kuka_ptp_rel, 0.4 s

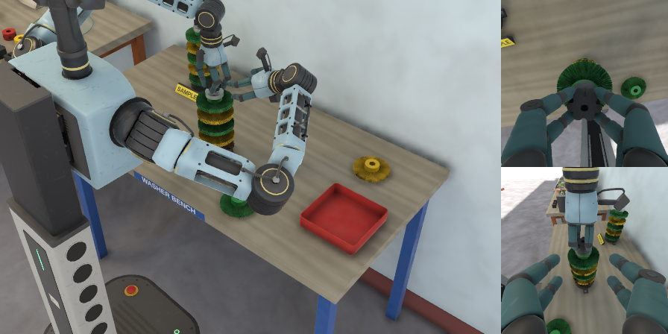R joints 45 59 -34 108 121 -70 38, 464 -130 325, 6 88 -47, 100 -6 0, 68, tips 19 -42 131, 19 42 131, -19 42 131, -19 -42 131. L joints 125 8 -122 86 128 -71 143, 468 2 263, 0 0 -100, -15 -99 0, 23, tips 19 20 129, 19 -19 130, -19 -20 130, -19 19 130. Torso joints 674. Base. Camera -528 -1114 1244, 54 53 -66, 69 -72 0

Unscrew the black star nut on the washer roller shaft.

R: PTP_REL {A1 0.07, A2 -0.06, A3 -0.04, A4 -0.03, A5 -0.04, A6 -0.02, A7 0.06}
R: GRIP(67.8)
L: PTP_REL {A1 0.75, A2 -0.64, A3 -1.07, A4 -0.31, A5 1.42, A6 0.34, A7 4.88}
L: GRIP(33.6)
L: SET_thumb({thumb_x 0.1, thumb_y 27.0, thumb_z 8.9})
L: SET_index({index_x 0.0, index_y -38.8, index_z 18.3})
L: SET_middle({middle_x 0.0, middle_y -38.4, middle_z 18.5})
L: SET_ring({ring_x 0.0, ring_y 37.9, ring_z 17.7})
